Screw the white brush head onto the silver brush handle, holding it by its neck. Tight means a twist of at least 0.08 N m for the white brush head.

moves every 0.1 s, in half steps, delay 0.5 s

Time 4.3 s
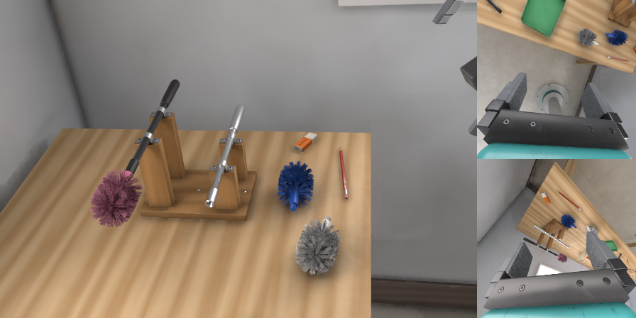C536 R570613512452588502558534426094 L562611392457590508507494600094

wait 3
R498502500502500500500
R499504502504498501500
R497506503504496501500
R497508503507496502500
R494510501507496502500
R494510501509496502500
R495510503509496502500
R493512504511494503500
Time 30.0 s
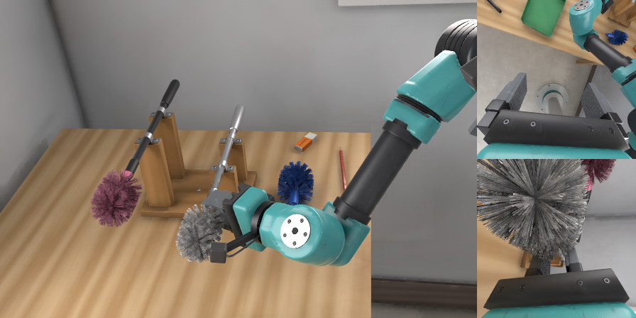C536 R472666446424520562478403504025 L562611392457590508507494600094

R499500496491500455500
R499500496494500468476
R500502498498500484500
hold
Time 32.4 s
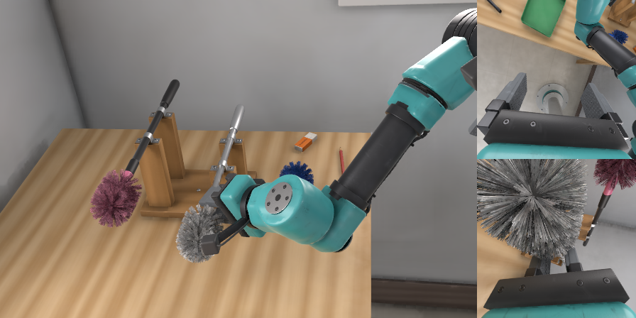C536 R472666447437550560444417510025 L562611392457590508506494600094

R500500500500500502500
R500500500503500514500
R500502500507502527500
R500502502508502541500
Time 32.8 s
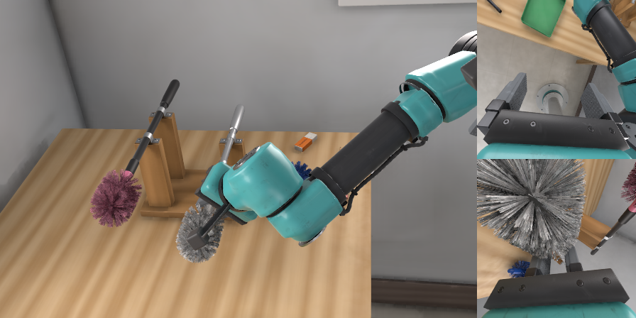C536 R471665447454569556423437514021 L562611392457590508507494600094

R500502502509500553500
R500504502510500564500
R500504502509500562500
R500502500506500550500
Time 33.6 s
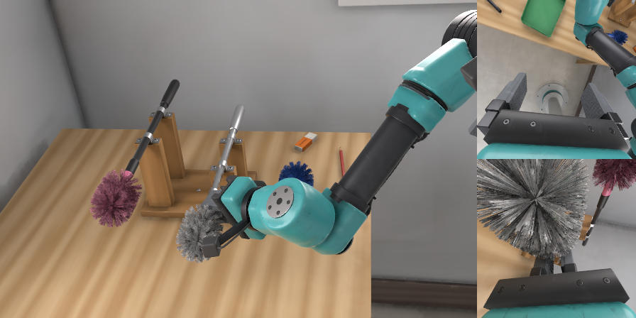C536 R472666446428533561462408506014 L562611392457590508507494600094

R500498502493500465500
R500498502491502449500
R500496500489502439500
R500496498488500437500
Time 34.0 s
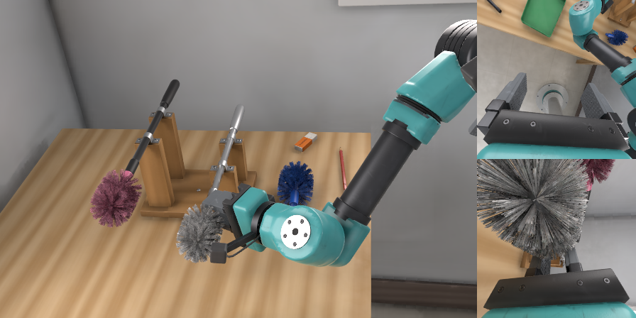C536 R472666446423517562481402503024 L562611392457590508507494600094

R498498499488498443500
R499500496492500459500
R500500498495500472500
R501500498498500484500
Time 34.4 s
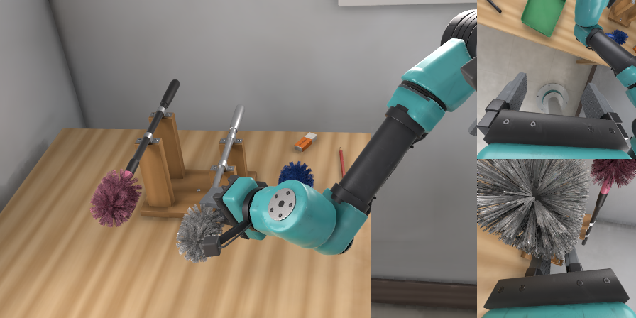C536 R472666447435546561449415509024 L562611392457590508507494600094

hold
R500500500500500500500
hold
hold
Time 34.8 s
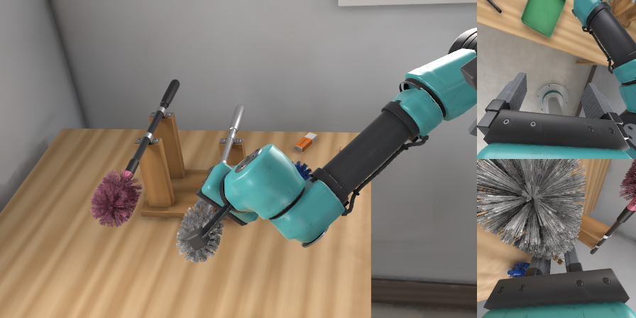C536 R471665447453568556424437514024 L562611392457590508506494600094

R500500498500500500476
R500500498500500502500
R500502500502500510500
R500502502503500522500
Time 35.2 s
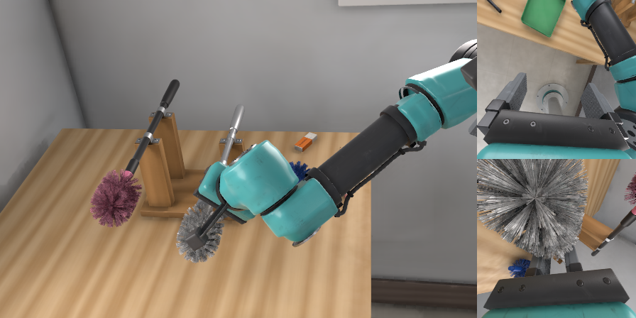C536 R471665447455570556423438514024 L562611392457590508507494600094

R500502502507502535500
R500502502510502549500
R500502502511500559500
R500504502510500566500
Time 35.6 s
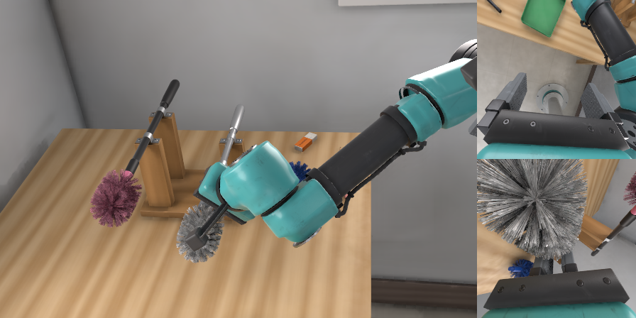C536 R471665446454569556424437514015 L562611392457590508507494600094

R500504502508500556500
R500502502506500542510
R500502502504500524500
R500502502500500506500
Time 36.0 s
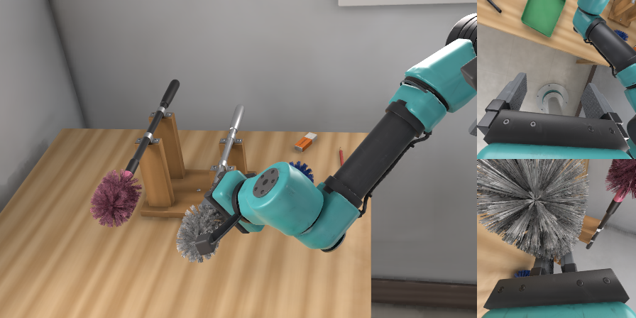C536 R472666446436547560446416509015 L562611392457590508507494600094

R500500500497500488500
R500498500495500472500
R499496502493502454500
R499496502489502439500
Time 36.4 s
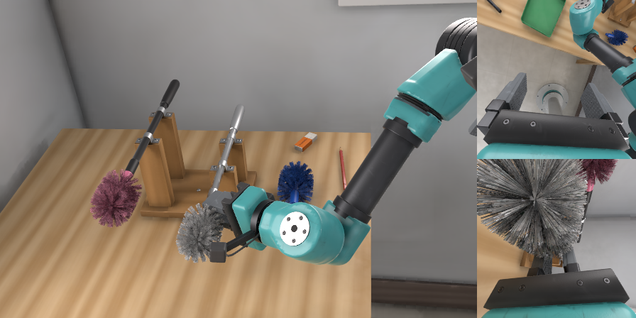C536 R472666446423516562482402503025 L562611392457590508507494600094

R500496498487500437500
R500496498487500441500
R499498496490500451500
R500500498493500465476
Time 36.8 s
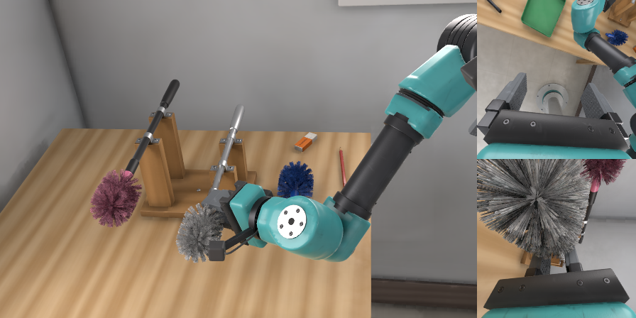C536 R472666447426528561469405505025 L562611392457590508507494600094

R500502500498500482500
hold
R500498500501500506500
R502500500504500516500
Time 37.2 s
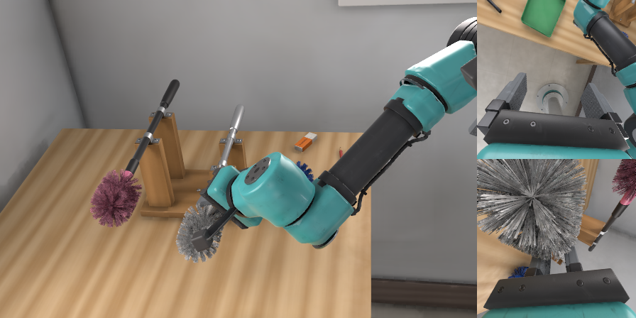C536 R471665447447562558431429513025 L562611392457590508506494600094

R500500500507500529500
R502500500509500545500
R502502501510500555500
R502502501511500561500
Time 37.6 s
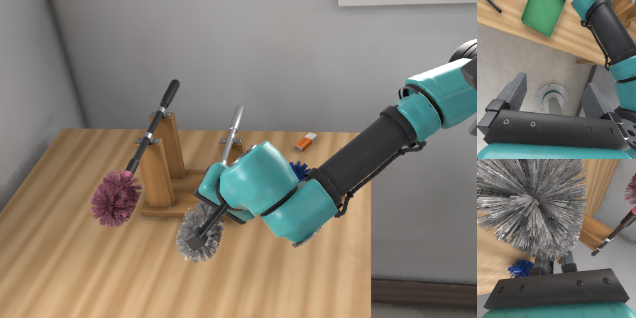C536 R471666447453568556424436514015 L562611392457590508507494600094

R502502500510500557500
R502502500507500546500
R502502500504500532510
R502500500501500514500
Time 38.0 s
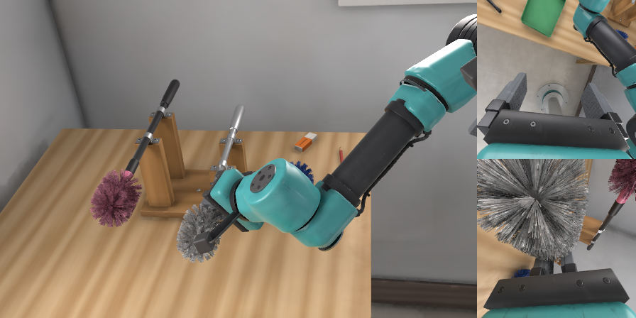C536 R471666447438550560443418510015 L562611392457590508507494600094

R502502500499500494500
R500500502497500478500
R500498502493500463500
R499496502490502445500
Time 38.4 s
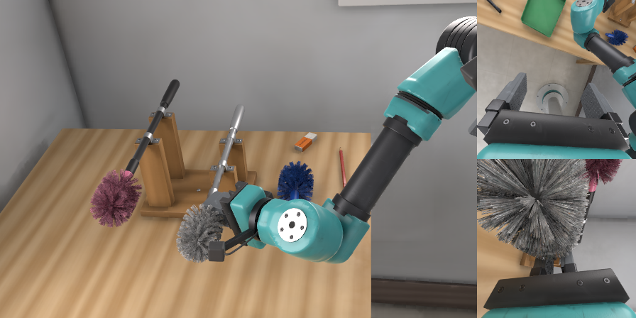C536 R472666446423516562482402503019 L562611392457590508507494600094

R498494500488502437500
R500498498489500439500
R500498498488500445500
R499500496492500459500
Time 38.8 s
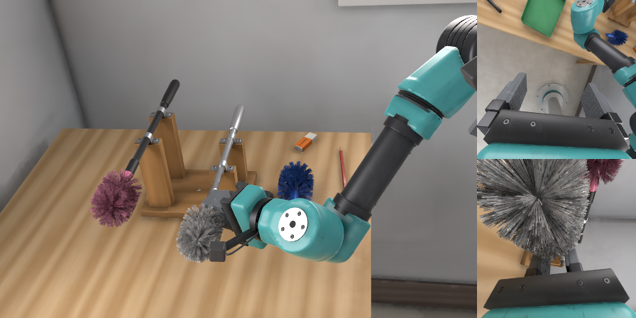C536 R472666447425525561472404505025 L562611392457590508507494600094

R500500498496500476475
R500500498498500490500
R500498500500500500500
R500500500503500512500
